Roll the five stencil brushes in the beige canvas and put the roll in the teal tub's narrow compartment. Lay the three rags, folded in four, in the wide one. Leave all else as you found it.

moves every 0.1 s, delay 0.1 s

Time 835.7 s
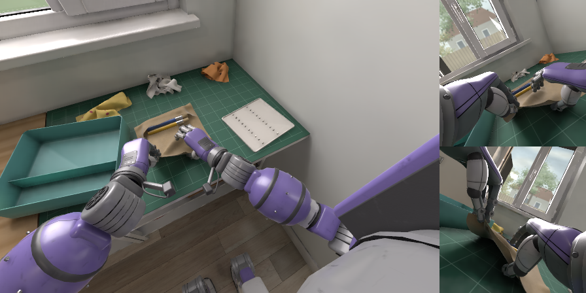C556 R469618331446574540454434559050t515514624i521579625m504579625r487580622e571601260 L451607315503590544531541414000t513457624i522450626m505449625r487453622e404587220 E477556

R511500507500501499500
R511501507499501498500
R511500507499501498500
R511500508500501498500
R511500508
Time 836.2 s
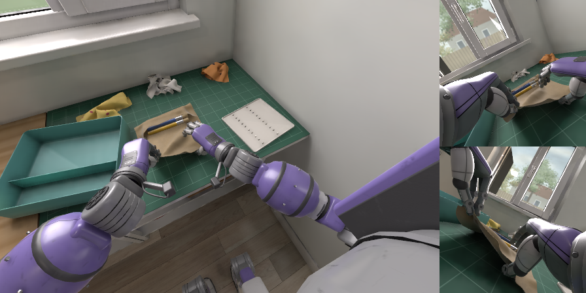C556 R475618335449576540453436561050t515514624i521579625m504579625r487580622e576599264 L451607315503590544531540414000t513457624i522450626m505449625r487453622e404587220 E477556

R511500508500501499500
R511500508499501498500
R511500508
R510500507
R509501505500501499500
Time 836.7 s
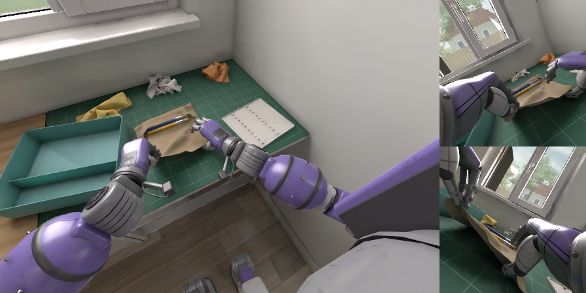C556 R481618339451577540452438562050t515514624i521579625m504579625r487580622e580596266 L451607315503590544531541414000t513457624i522450626m505449625r487453622e404587220 E477556

R506501504
R503500502
hold
hold
hold
